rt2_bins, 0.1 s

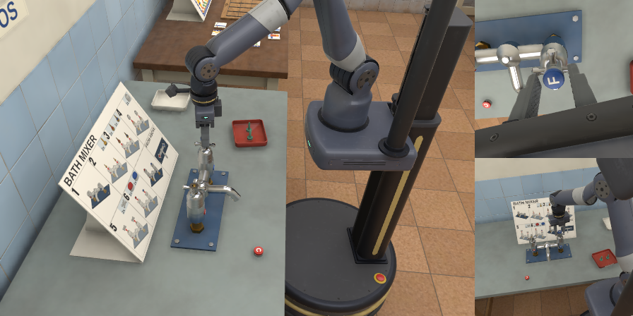R 494 209 1009, 0 1 -100, 9 -100 0, 36. Base. Camera 430 1111 1732, -2 -75 -66, -100 1 2

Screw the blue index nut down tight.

0 128 128 128 126 127 172 171 128 128 128
